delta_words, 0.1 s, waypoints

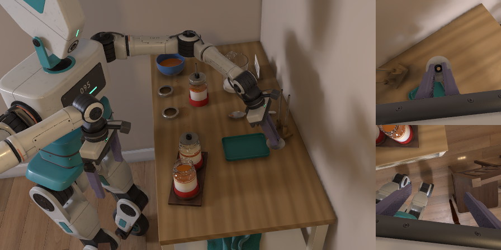R -299 901 788, 0 100 0, -25 0 -97, 128. L 229 1052 1049, 41 90 -15, -33 0 -94, 17. Base. Camera 1163, -5 67 74, 100 8 0

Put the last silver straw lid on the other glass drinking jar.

R right 0 tipaway 0 L left 50 up 20 near 20 tipaway 1 cw 1 close 17 B500500500
